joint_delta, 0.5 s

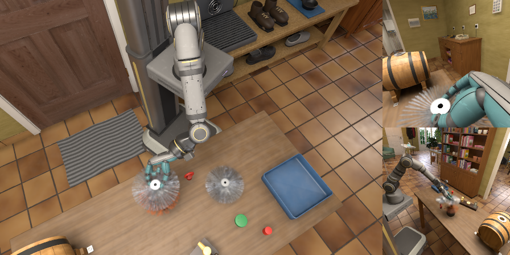R joints 60 30 14 109 85 -54 16, 297 -475 208, 35 -71 -61, -89 -45 0, 15, tips 12 19 104, 13 56 105, 5 37 54. Torso joints 528. Base. Camera 517 -578 956, -30 38 -87, 79 61 0

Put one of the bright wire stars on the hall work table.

R561472461492438616468485t502513497i502485496m500501499 B500500500
